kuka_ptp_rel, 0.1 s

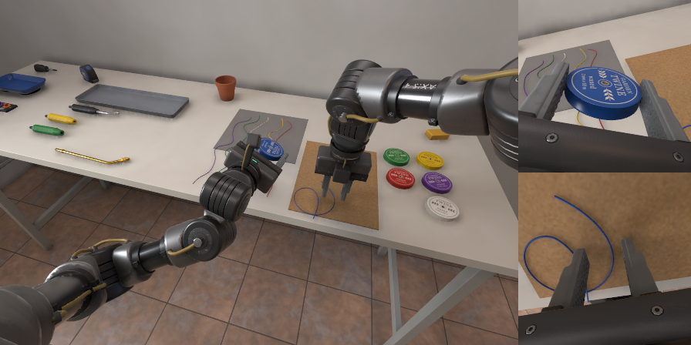R joints 105 -7 -124 62 -64 29 -20, 610 -24 26, 0 0 -100, 4 -100 0, 34. L joints 33 23 -55 120 46 -60 166, 629 144 112, 97 -14 -17, -19 -91 -37, 69. Torso joints 668. Camera 130 24 515, 70 21 -69, 28 -96 0

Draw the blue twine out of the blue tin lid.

R: PTP_REL {A1 -0.04, A2 0.38, A3 0.35, A4 0.77, A5 -0.09, A6 -0.56, A7 0.69}
R: GRIP(30.9)
L: PTP_REL {A1 -0.01, A2 0.04, A3 0.01, A4 0.02, A5 -0.04, A6 0.01, A7 0.06}
L: GRIP(60.0)
